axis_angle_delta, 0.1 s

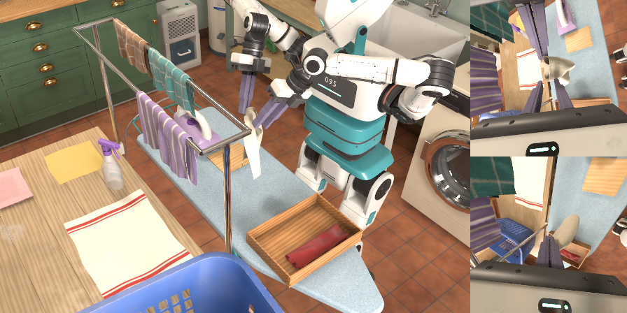R 464 -74 1230, 43 27 -86, -90 8 -43, 2. L 468 10 1228, 35 -40 -84, -90 8 -42, 30. Base. Camera 1276 843 2102, -49 -58 -66, -76 65 -1

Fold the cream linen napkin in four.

right position: 0.0 0.0 0.0; gripper: 0.3
left position: 0.0 0.0 0.0; rotation: 0.04 -1.00 0.05 0.1
base: 0.0 0.0 0.0
